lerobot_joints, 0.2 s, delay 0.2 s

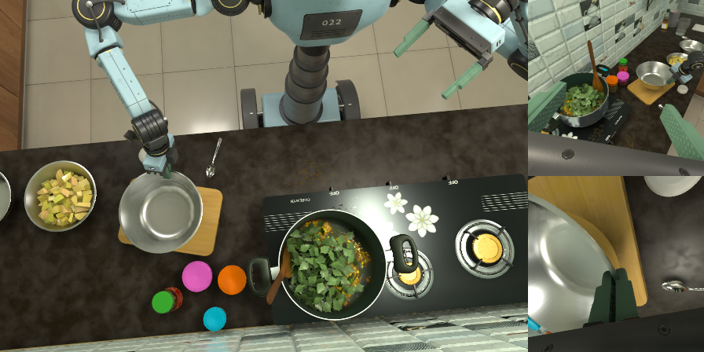R joints 54 92 -70 116 -109 57 136, 388 -476 128, 37 -3 -93, -89 26 -36, 3. L joints 94 39 -27 120 -87 88 18, 355 103 598, 54 -73 -42, -84 -49 -22, 110. Torso joints 323. Camera 667 -205 1276, -21 1 -98, 9 100 -1
{"right_j1.pos": 54.4, "right_j2.pos": 92.3, "right_j3.pos": -70.2, "right_j4.pos": 116.0, "right_j5.pos": -108.6, "right_j6.pos": 56.9, "right_j7.pos": 135.6, "right_grip.pos": 2, "left_j1.pos": 94.0, "left_j2.pos": 39.0, "left_j3.pos": -27.5, "left_j4.pos": 120.2, "left_j5.pos": -87.1, "left_j6.pos": 87.9, "left_j7.pos": 17.6, "left_grip.pos": 100, "t1.pos": 323.0}

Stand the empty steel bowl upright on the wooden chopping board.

{"right_j1.pos": 52.3, "right_j2.pos": 91.3, "right_j3.pos": -71.9, "right_j4.pos": 114.9, "right_j5.pos": -111.5, "right_j6.pos": 53.4, "right_j7.pos": 137.1, "right_grip.pos": 0, "left_j1.pos": 93.9, "left_j2.pos": 39.0, "left_j3.pos": -27.4, "left_j4.pos": 120.2, "left_j5.pos": -87.1, "left_j6.pos": 87.9, "left_j7.pos": 17.6, "left_grip.pos": 100, "t1.pos": 323.0}
